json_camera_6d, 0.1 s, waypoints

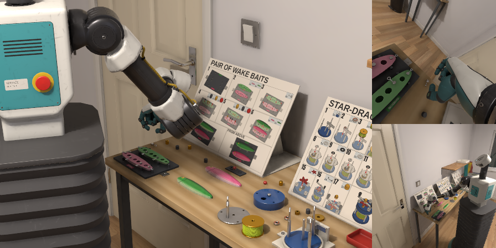R -113 29 2018, 2 93 37, -78 -22 59, 17, tips 17 25 106, 17 69 108, 7 44 74, -10 40 66, -22 39 59. Base. Camera 837, -2 -93 -38
{"arm": {"position": [-0.113, 0.029, 2.018], "rotation": [-0.628, 0.298, -0.719, -0.778, -0.220, 0.588], "gripper": 0.017, "thumb": [0.017, 0.025, 0.106], "index": [0.017, 0.069, 0.108], "middle": [0.007, 0.044, 0.074], "ring": [-0.010, 0.040, 0.066], "little": [-0.022, 0.039, 0.059]}, "base": [0.000, 0.000, 0.000]}

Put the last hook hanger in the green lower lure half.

{"arm": {"position": [-0.112, 0.043, 2.024], "rotation": [-0.620, 0.127, -0.774, -0.779, -0.220, 0.588], "gripper": 0.016, "thumb": [0.017, 0.025, 0.108], "index": [0.017, 0.068, 0.108], "middle": [0.007, 0.044, 0.074], "ring": [-0.010, 0.040, 0.066], "little": [-0.021, 0.039, 0.059]}, "base": [0.000, 0.000, 0.000]}
